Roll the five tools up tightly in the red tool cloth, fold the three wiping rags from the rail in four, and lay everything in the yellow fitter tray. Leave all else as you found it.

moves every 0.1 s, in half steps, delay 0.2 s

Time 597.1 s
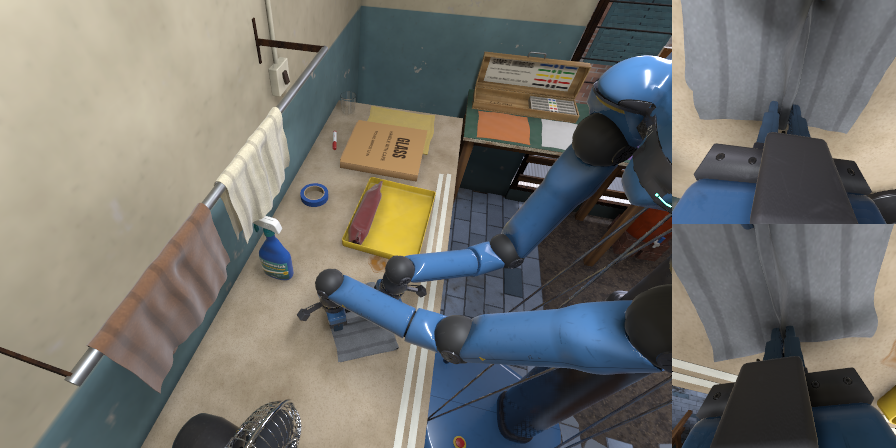C548 R531752377486599496478501597007e617700399 L499752370507600501523500403018e563684329

L498502501500500500507
hold
L500500500500500500507
hold
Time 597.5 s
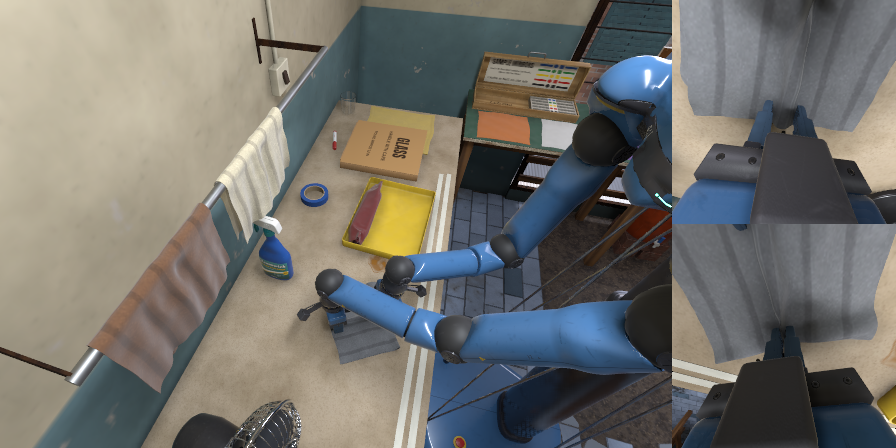C548 R531752377486599496478501597007e617700399 L498752370507600501523500403033e562684329

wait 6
L498502501
hold
L498502501
hold
hold
L500498500
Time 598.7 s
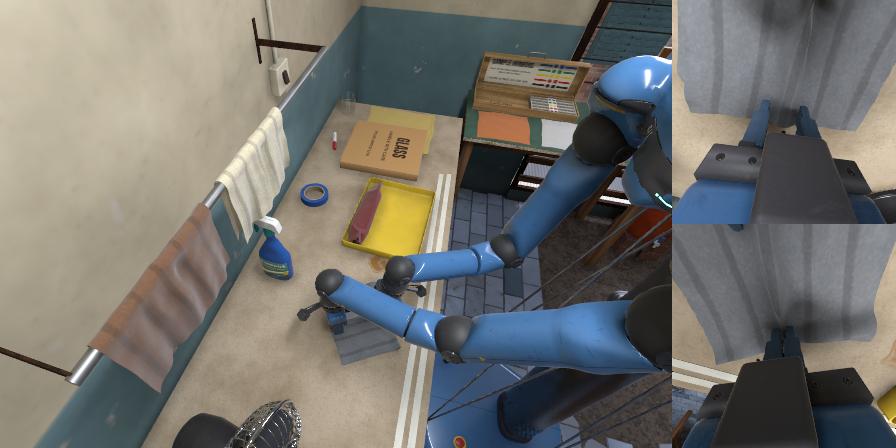C548 R531752377486599496478501597007e617700399 L498752370507600501523500403040e562684329

L502494499500500500503
L501496502500500500503
L499498503500500500504
L498500505
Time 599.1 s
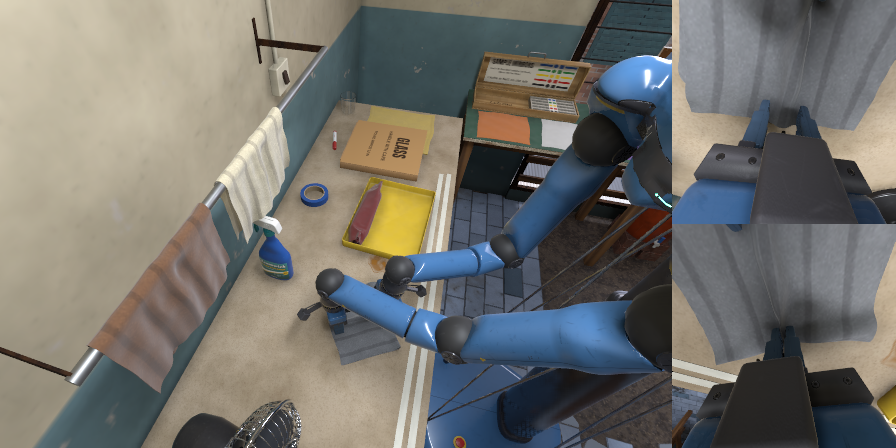C548 R531752377486599496478501597007e617700399 L499751370507600501523500403040e563684329

L498502505
L497504503
L498506501
L500506500
